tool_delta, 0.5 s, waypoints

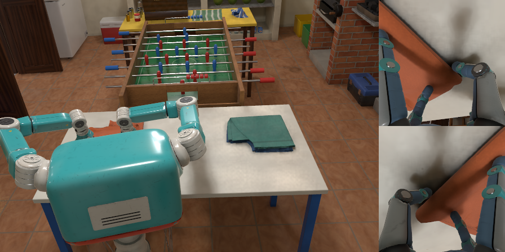R -338 1031 1375, -1 96 29, -3 -29 96, 47, tips 0 -30 123, 92 0 112, 0 30 123, -95 0 110. L -548 1033 1370, -1 96 27, 3 27 -96, 48, tips 0 31 123, 94 0 110, 0 -31 123, -91 0 113. Base. Camera 1055, -3 56 83, 100 5 0

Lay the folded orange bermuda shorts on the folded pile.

R500499503500500500498t500502500i504500496m500498500r498500498 L500501502500500500498t500498500i502500499m500502500r496500497 B500500500
